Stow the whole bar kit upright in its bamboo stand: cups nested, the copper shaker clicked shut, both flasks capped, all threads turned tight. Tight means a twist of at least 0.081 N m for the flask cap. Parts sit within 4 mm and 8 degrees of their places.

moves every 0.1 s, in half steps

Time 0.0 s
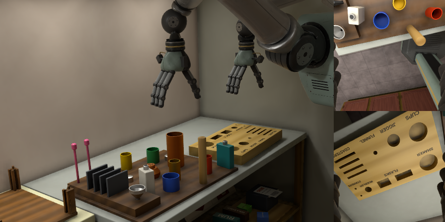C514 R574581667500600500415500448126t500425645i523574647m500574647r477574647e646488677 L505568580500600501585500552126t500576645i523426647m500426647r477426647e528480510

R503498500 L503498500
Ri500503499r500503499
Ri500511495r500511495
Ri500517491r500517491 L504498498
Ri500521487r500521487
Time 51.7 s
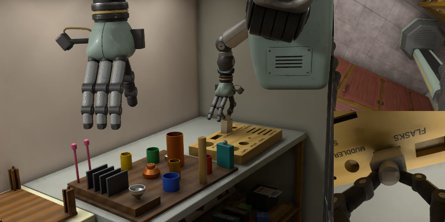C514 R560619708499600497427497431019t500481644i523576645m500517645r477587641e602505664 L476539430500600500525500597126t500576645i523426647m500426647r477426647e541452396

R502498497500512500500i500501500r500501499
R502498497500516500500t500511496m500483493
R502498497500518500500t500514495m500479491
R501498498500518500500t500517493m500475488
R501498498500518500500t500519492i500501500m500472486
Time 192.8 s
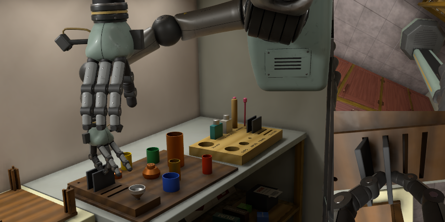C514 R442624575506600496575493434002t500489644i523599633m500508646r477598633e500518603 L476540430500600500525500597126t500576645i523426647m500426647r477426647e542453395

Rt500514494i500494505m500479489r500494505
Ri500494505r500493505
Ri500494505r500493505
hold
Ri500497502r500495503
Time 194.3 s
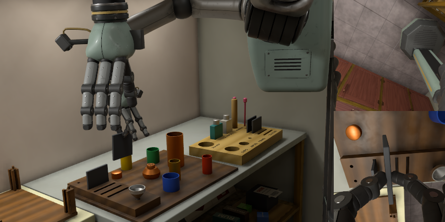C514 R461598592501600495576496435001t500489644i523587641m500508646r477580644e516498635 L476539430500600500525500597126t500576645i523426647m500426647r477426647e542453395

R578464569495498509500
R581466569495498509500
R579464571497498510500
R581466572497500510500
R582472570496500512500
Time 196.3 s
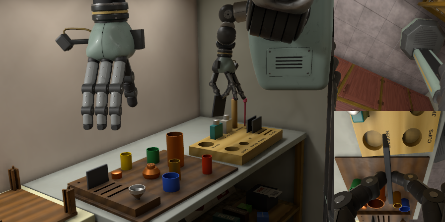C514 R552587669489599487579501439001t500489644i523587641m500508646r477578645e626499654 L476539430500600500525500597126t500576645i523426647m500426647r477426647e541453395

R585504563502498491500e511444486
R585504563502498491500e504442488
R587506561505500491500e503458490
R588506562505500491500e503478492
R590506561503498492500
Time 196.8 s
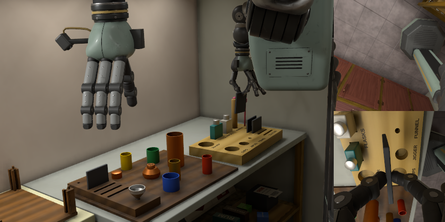C514 R575589687497599489580496440001t500489644i523587641m500508646r477578645e628487651 L476539430500600500525500597126t500576645i523426647m500426647r477426647e541453396

R591506562502498494500
R585516560501500496500
R580536553
R559558539
R534580522
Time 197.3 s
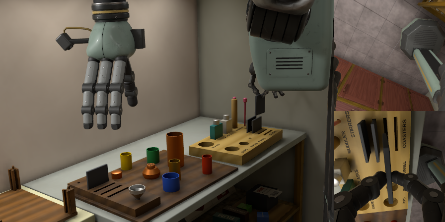C514 R597598702501599490580493440001t500489644i523587641m500508646r477578645e626487653 L476539430500600500525500597126t500576645i523426647m500426647r477426647e541453396

R517582508e479540519
R506564502
R501536498
R501512496
hold
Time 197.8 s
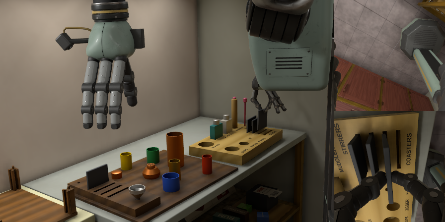C514 R599613704501599490580493440001t500489644i523587641m500508646r477578645e621494656 L476539430500600500525500597126t500576645i523426647m500426647r477426647e541453396

hold
hold
hold
hold
R499498494
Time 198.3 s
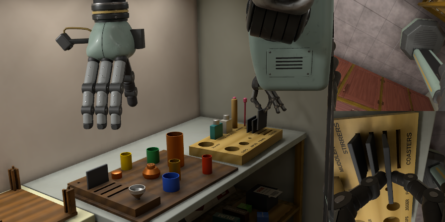C514 R599613704501600490580493440001t500489644i523587641m500508646r477578645e621494656 L476539430500600500525500597126t500576645i523426647m500426647r477426647e541453396

hold
hold
hold
R502500497497500498500
R504504498497500495500
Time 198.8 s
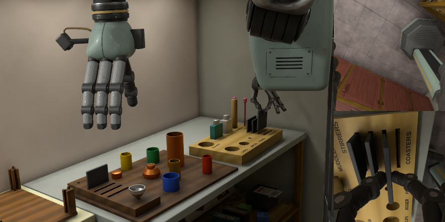C514 R599613703502599489580492440001t500489644i523587641m500508646r477578645e621494656 L476539430500600500525500597126t500576645i523426647m500426647r477426647e541453396

hold
hold
hold
hold
hold
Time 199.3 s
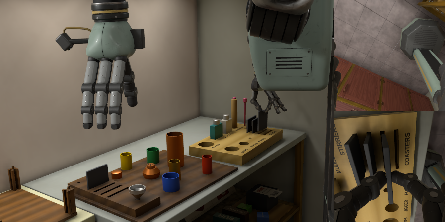C514 R599614703503599489580491440001t500489644i523587641m500508646r477578645e620495657 L476539430500600500525500597126t500576645i523426647m500426647r477426647e541453396

R501498498
R501502498
R500506497
R500508497
R501506498
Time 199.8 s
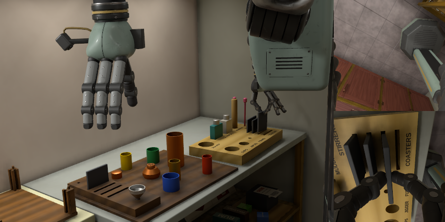C514 R599615703503599489580491440001t500489644i523587641m500508646r477578645e619496657 L476539430500600500525500597126t500576645i523426647m500426647r477426647e541453396

R504504498
R506502499
R506500502
R505500504
R503502502
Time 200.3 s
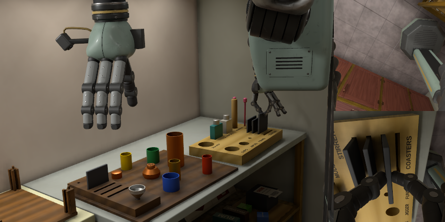C514 R600617704503599489580491440001t500489644i523587641m500508646r477578645e618496658 L476539430500600500525500597126t500576645i523426647m500426647r477426647e541453396

R503504500
R502504497
R502504497
R501506496
R499506494504500498500
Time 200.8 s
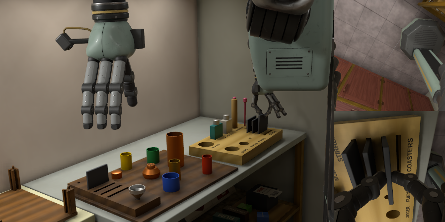C514 R600619704503599488580490440001t500489644i523587641m500508646r477578645e617497658 L476539430500600500525500597126t500576645i523426647m500426647r477426647e541453396

R498506493505500497500
R498506493505500497500
R496506492505500497500
R496506492505500497500
R498508493504500498500
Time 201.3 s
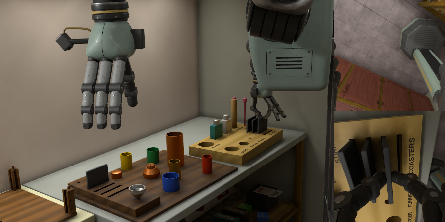C514 R599621703507600493579491440001t500489644i523587641m500508646r477578645e617497658 L476539430500600500525500597126t500576645i523426647m500426647r477426647e541453396

R499508494
R501508496501500498500
R502506497
R500502497501500498500
R501498498500500500500
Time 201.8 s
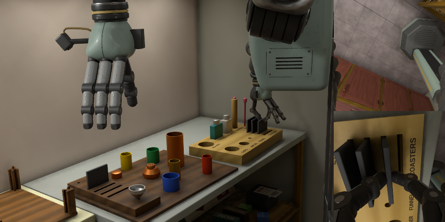C514 R598623702508600495579490440001t500489644i523587641m500508646r477578645e616498659 L476539430500600500525500597126t500576645i523426647m500426647r477426647e541453396

hold
hold
hold
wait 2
Rt500509496i500501499m500486494
R502498497500502500500t500502499i500501500m500497499
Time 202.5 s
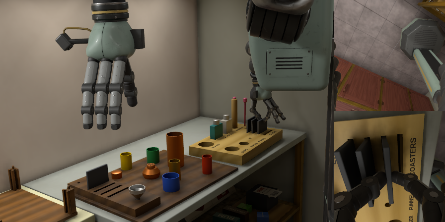C514 R599623703508600494579490440001t500489644i523586642m500508647r477578645e616498659 L476539430500600500525500597126t500576645i523426647m500426647r477426647e541453396

Rt500499500m500501500
R502498497i500501499
R502496497t500499500
R502490497t500499500i500499501m500500499
R501476498t500496500i500498502m500503499
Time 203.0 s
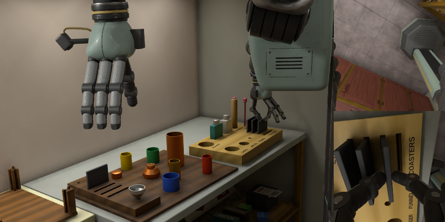C514 R599622702508600494579490439006t500487644i523587641m500511647r477578645e617497658 L476539430500600500525500597126t500576645i523426647m500426647r477426647e541453396

R497460498502498501500t500495500i500498501m500504500
R480446484t500496500i500503498m500504500r500503499
R461438466t500498500i500511493r500513493
R437454450i500514490m500502500r500515491
R420476439i500511491r500514492
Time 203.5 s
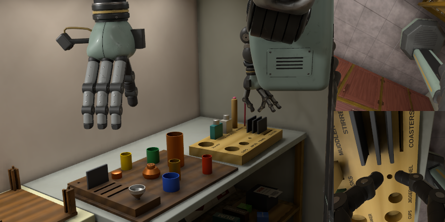C514 R588610694507600495579491440014t500483644i523595636m500515646r477590639e622492655 L476539430499600500525500597126t500576645i523426647m500426647r477426647e541453396

R413488433i500507494r500513491
R414492434500502500500i500507494r500510492e484520510
R414492434i500507494r500507494
R413490433i500504496
R415490433i500502498r500503498
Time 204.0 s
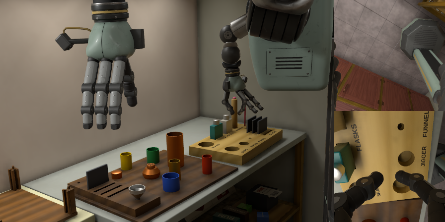C514 R563608677507600495579491439014t500483644i523601630m500515646r477599632e617496658 L476539430500600500525500597126t500576645i523426647m500426647r477426647e541452396

R413490433500502500500i500501499r500504496
R413492433r500503497
R414492434
R414492434
R415492433500502500500
